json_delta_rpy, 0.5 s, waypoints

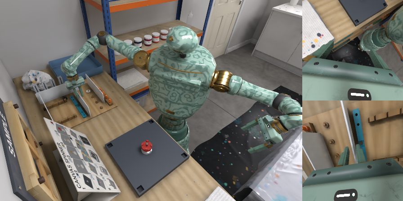R 313 -599 99, 11 22 -97, 88 -48 -1, 22. L 361 411 274, 15 -54 -83, -96 -27 1, 110. Base. Camera 977 171 934, -68 -26 -68, -39 92 4

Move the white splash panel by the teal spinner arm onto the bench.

{"right": {"position": {"x": 0.0, "y": 0.1, "z": -7.5}, "rotation": {"roll": -0.2, "pitch": 0.0, "yaw": 0.0}}, "left": {"position": {"x": 0.1, "y": 0.3, "z": -0.2}}}
